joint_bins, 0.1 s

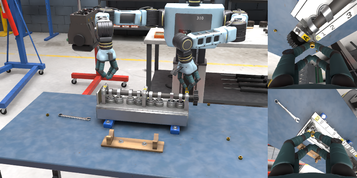R joints 102 60 -101 82 96 -90 -111, 526 -380 1021, 0 0 -100, -67 75 0, 7, tips 19 -11 130, 19 12 130, -19 5 128, -19 -6 128. L joints 91 -3 -93 52 -84 104 -77, 494 2 989, -22 20 -96, -67 -74 0, 8, tips 19 12 131, 19 -13 130, -19 -7 128, -19 5 128. Torso joints 720. Base. Camera 1728 -16 1516, -89 -18 -41, -19 98 -1

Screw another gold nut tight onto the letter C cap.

128 128 128 128 128 128 128 0 128 128 128 128 128 128 128 128 128 128 128 128 130 132 125 141 121 123 95 0 128 128 128 128 128 128 128 128 128 128 128 128 128 128 128 128
